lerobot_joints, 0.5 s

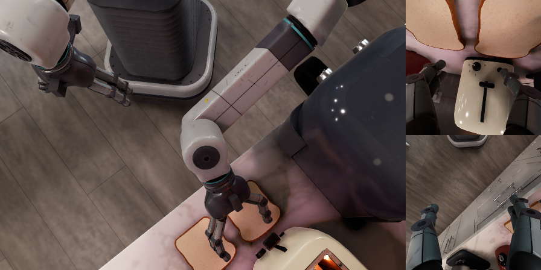R joints 141 10 -94 83 125 -97 -17, 564 42 222, 0 0 -100, 0 100 0, 126, tips 0 -75 146, 12 74 147, -12 74 147. L joints -43 138 45 100 59 -66 22, 786 366 69, 60 43 -67, -67 73 -13, 99, tips 0 59 146, 12 -58 147, -12 -58 147. Torso joints 157. Camera 771 284 871, -22 -3 -97, -11 99 -1
{"right_j1.pos": 140.6, "right_j2.pos": 9.9, "right_j3.pos": -94.4, "right_j4.pos": 82.5, "right_j5.pos": 125.3, "right_j6.pos": -96.6, "right_j7.pos": -16.7, "right_grip.pos": 100, "right_thumb_x.pos": 0.0, "right_thumb_y.pos": -74.9, "right_thumb_z.pos": 145.6, "right_index_x.pos": 11.5, "right_index_y.pos": 73.6, "right_index_z.pos": 146.7, "right_middle_x.pos": -11.5, "right_middle_y.pos": 73.6, "right_middle_z.pos": 146.7, "left_j1.pos": -43.1, "left_j2.pos": 138.0, "left_j3.pos": 44.7, "left_j4.pos": 100.2, "left_j5.pos": 58.8, "left_j6.pos": -66.4, "left_j7.pos": 22.1, "left_grip.pos": 79, "left_thumb_x.pos": 0.0, "left_thumb_y.pos": 58.6, "left_thumb_z.pos": 145.6, "left_index_x.pos": 11.5, "left_index_y.pos": -57.5, "left_index_z.pos": 147.0, "left_middle_x.pos": -11.5, "left_middle_y.pos": -57.5, "left_middle_z.pos": 147.0, "t1.pos": 157.0}

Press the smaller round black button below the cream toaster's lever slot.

{"right_j1.pos": 140.6, "right_j2.pos": 9.9, "right_j3.pos": -94.4, "right_j4.pos": 82.6, "right_j5.pos": 125.3, "right_j6.pos": -96.6, "right_j7.pos": -16.7, "right_grip.pos": 100, "right_thumb_x.pos": 0.0, "right_thumb_y.pos": -74.9, "right_thumb_z.pos": 145.6, "right_index_x.pos": 11.5, "right_index_y.pos": 73.6, "right_index_z.pos": 146.8, "right_middle_x.pos": -11.5, "right_middle_y.pos": 73.6, "right_middle_z.pos": 146.8, "left_j1.pos": -45.8, "left_j2.pos": 138.4, "left_j3.pos": 43.3, "left_j4.pos": 95.0, "left_j5.pos": 57.3, "left_j6.pos": -62.2, "left_j7.pos": 20.8, "left_grip.pos": 79, "left_thumb_x.pos": 0.0, "left_thumb_y.pos": 58.1, "left_thumb_z.pos": 145.2, "left_index_x.pos": 11.5, "left_index_y.pos": -57.8, "left_index_z.pos": 147.0, "left_middle_x.pos": -11.5, "left_middle_y.pos": -57.8, "left_middle_z.pos": 146.9, "t1.pos": 157.0}
